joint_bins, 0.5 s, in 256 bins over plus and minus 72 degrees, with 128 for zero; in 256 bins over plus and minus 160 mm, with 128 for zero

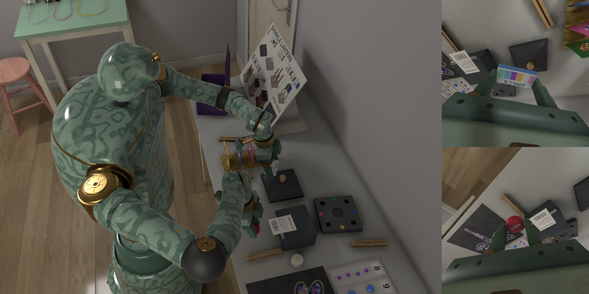R joints 104 35 -113 121 95 -87 127, 437 -138 936, 25 -4 -97, 17 98 0, 36. L joints 59 24 -54 108 96 -134 101, 491 98 949, 26 -6 -97, 18 98 -1, 72. Torso joints 332. Base. Camera 438 -767 1986, -10 67 -73, 99 10 -4

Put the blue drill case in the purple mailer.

128 128 128 128 128 128 128 75 128 128 128 128 128 128 128 152 128 67 196 133
